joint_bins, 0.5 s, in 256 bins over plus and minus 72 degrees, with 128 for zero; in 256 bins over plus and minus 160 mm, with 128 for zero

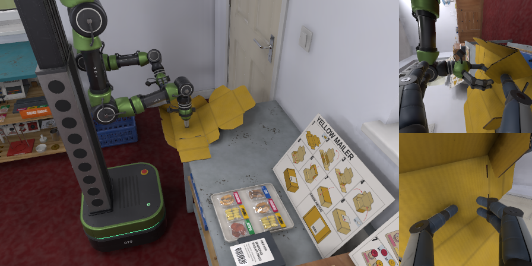R joints -9 -9 109 -4 -100 -72, 412 -100 29, 11 57 -81, 13 80 58, 34, tips 0 -23 143, 12 28 147, -12 28 147. L joints -6 -23 115 41 -81 -87, 334 -14 126, 6 -99 -14, 13 15 -98, 126, tips 0 76 145, 12 -74 146, -12 -74 146. Torso joints 647. Base. Camera 213 -1367 977, 16 76 -63, 97 -22 -3

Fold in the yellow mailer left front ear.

128 128 128 128 128 128 147 128 128 128 128 128 128 128 128 128 124 127 126 127 133 128 255 128 128 128 128 128 128 128 128 128 128 128 128 128
